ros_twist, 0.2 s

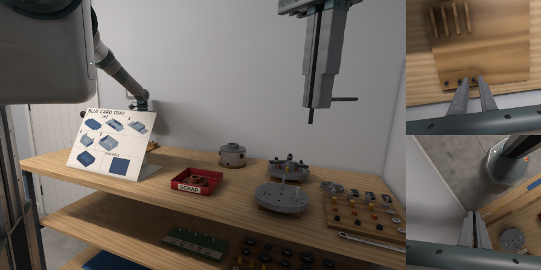R 426 -357 371, 0 0 -100, -6 100 0, 4. L 333 853 61, 0 0 -100, -70 71 0, 22. Base. Camera 167 -599 390, 35 91 -21, 93 -36 1

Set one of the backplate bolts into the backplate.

right_twist: {linear: {x: 0.000, y: 0.000, z: 0.000}, angular: {x: 0.00, y: 0.00, z: 0.00}}
right_gripper: {position: 0.000}
left_twist: {linear: {x: 0.001, y: 0.000, z: -0.030}, angular: {x: 0.00, y: 0.00, z: 0.00}}
left_gripper: {position: 0.022}
cmd_vel: {linear: {x: 0.000, y: 0.000}, angular: {z: 0.00}}
